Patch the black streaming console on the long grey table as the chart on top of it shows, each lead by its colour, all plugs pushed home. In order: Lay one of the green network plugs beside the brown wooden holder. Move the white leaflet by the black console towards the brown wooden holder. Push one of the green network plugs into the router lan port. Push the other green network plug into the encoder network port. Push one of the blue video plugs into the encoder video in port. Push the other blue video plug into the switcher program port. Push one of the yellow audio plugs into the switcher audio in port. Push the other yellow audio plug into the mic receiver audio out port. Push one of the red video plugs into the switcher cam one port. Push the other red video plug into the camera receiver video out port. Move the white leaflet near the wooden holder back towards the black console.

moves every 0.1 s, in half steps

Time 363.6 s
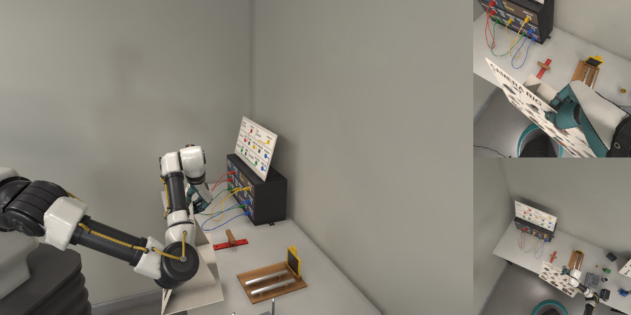C520 R455629491443580515579549537000t516538624i520552625m504549625r488547620l473548609e460626406

B503507500
Rt501527487i499484493 B507503500
B514507500
Ri500485494r501497498 B521512500
B528516500
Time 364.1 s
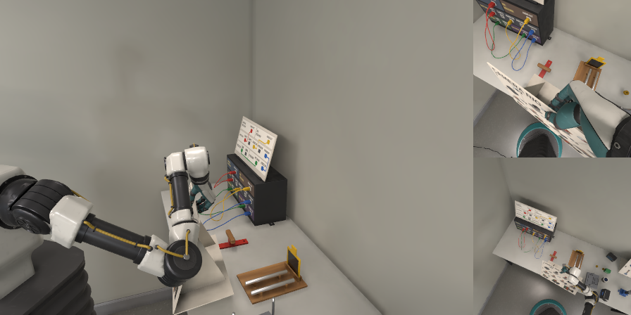C520 R458630495442580516578550537000t516538624i521552626m505550625r488547620l473548609e458625411

Rr500500501 B533520500
B538524500
B542526500
R505498498499500502500r501494497 B546527500
B549529500
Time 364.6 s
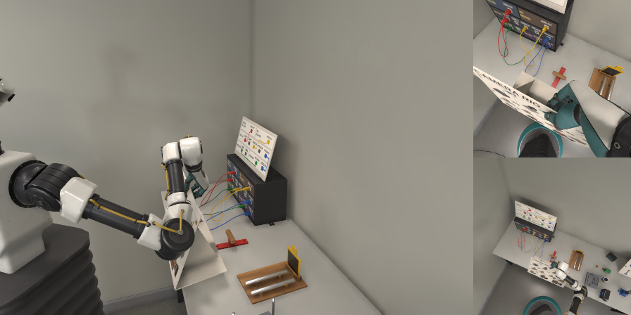C520 R450630521441580515578550537000t516538624i523550626m505550625r488549621l473549609e453625434

B552531500
Ri496485493r500497498 B553531500
B553531501
B551531501
B550531500
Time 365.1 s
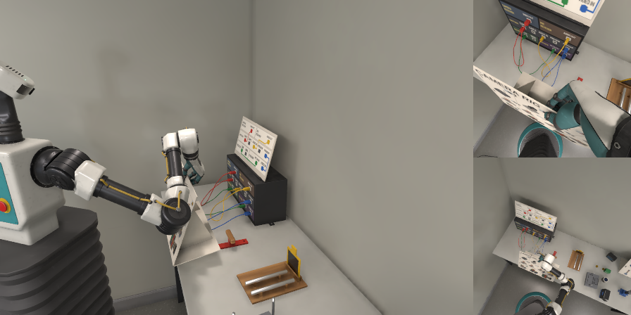C520 R443630552441580515578550537000t517537624i524550625m505550625r487549621l473549609e445625464

B548529500
B546527500
B541524500
B536521500
B530518500
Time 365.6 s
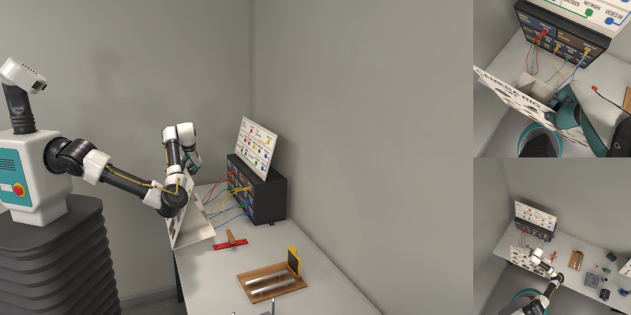C520 R437630577441580515578550537000t517537624i524550625m505550625r487549621l473549609e439624489

B525515500
B519511500
B512507500
Ri496484492 B506504500
B507503500
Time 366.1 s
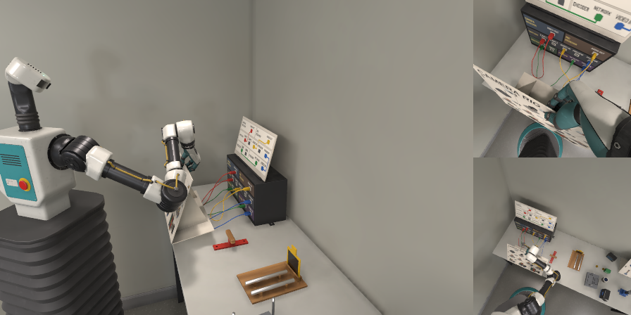C520 R435630585441580515578550537000t516538624i520550625m505550625r487549620l473549609e437624499

Ri497486493r501496498 B516505501
Ri500487494 B527509501
B532511501
Rr500499500 B530510500
B521507500
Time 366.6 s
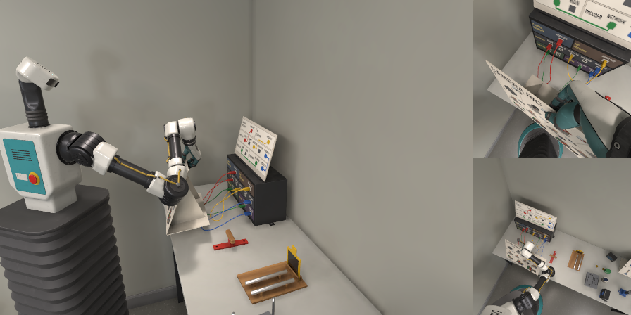C520 R434631600441580515578551537000t515538624i517552625m505550625r488547620l473549609e436626514

hold
hold
Ri502487495m500492496r501497499
hold
hold
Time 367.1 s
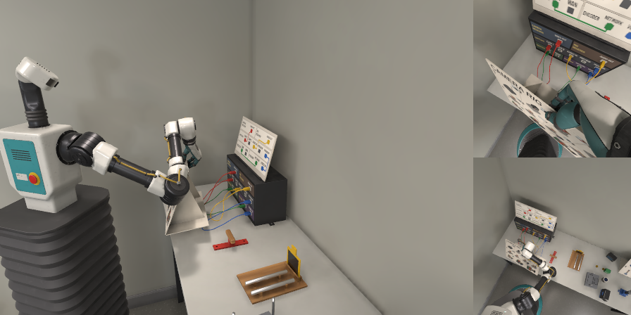C520 R435630597442580515578550538000t516539624i518552626m504549625r488546620l473549609e437624514

Ri501484494r500499500
hold
hold
hold
Ri503485494r501498499
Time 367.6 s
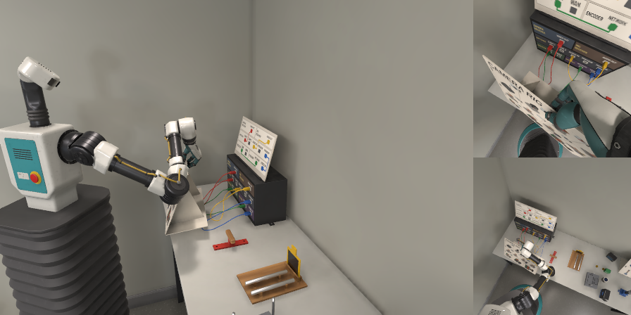C520 R435630600441580515578550538000t515539624i517552626m503550625r488547621l473549609e436625515

hold
R507496504500496500500
R520498509500492500500
R546502516500486500500
R568506521500482500500t500527488i499485493r500498499
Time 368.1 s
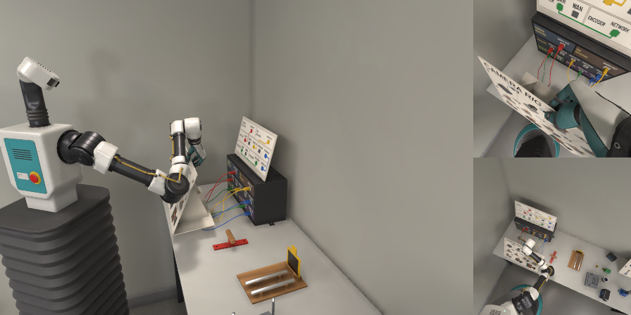C520 R441631601441580511575550543000t516538624i520551626m504549625r489547621l473549609e436625517

R581514524500482500500
R581522522500482500500
R564532517500486500500
R543540510501490498500
R525538505
